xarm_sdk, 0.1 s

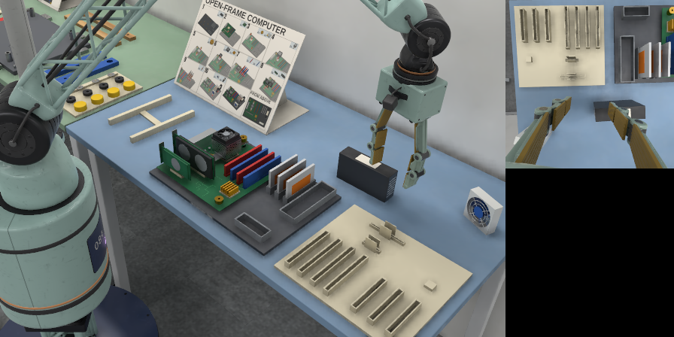R 849 30 915, -3 0 -100, -58 81 2, 95. Base. Camera 521 -1058 1744, 0 79 -61, 100 0 1
arm.set_servo_cartesian([848.9, 30.2, 914.5, 179.1, -1.1, -144.2])
arm.set_gripper_position(461)
base.move(0.0, 0.0, 0.0)

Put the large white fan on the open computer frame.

arm.set_servo_cartesian([903.9, 18.4, 911.5, 179.9, 0.1, -146.7])
base.move(-0.1, 0.1, 0.0)
